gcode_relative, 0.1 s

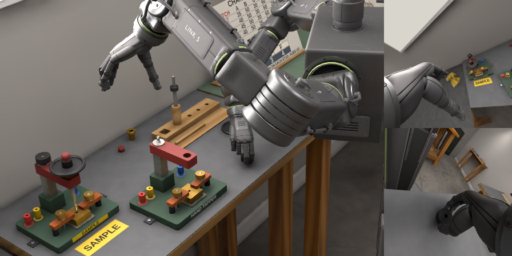R 317 -161 18, 0 0 -100, -35 94 0, 32, tips 13 17 104, 20 62 105, 6 61 105, -9 34 54, -18 33 49. L 441 310 472, 0 0 -100, -100 0 0, 81, tips 13 10 103, 18 -89 104, 3 -90 105, -11 -90 102, -24 -88 86. Base. Camera 3 1350 1010, 26 -83 -50, -96 -26 -7

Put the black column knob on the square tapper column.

T1 G91 G1 X8.6 Y8.5 Z12.3 A0.0 B0.0 C0.0 S16.6
T1 M100 (index) -0.3 -1.6 0.2
T1 M100 (middle) 0.0 -1.8 0.2
T1 M100 (little) 0.3 0.0 -1.4
